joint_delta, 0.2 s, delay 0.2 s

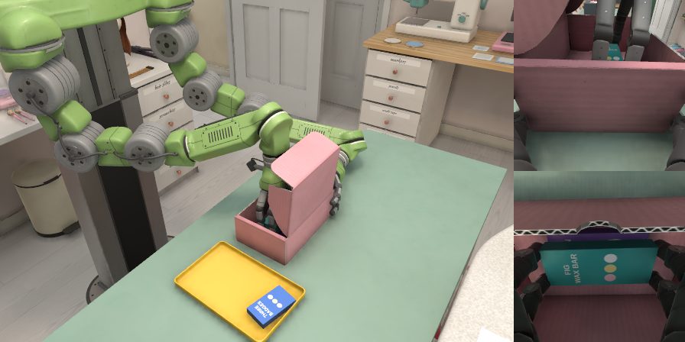R joints -31 15 65 31 45 -132 -13, 554 64 838, 12 0 -99, -1 100 -1, 104, tips 19 -61 147, 18 59 147, -18 60 147, -18 -61 147. L joints 24 25 33 24 134 -146 46, 568 163 837, 0 -98 -18, -100 0 1, 126, tips 19 80 140, 18 -78 141, -18 -77 143, -18 80 141. Torso joints 586. Base. Camera 1004 -590 1517, -52 64 -57, 79 61 -3

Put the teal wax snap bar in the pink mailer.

R500495497507496507494501t500499500i500501500m500501500r500499500 L500500500501499500499500t500490504i500519506m500545507r500451509 B500500500
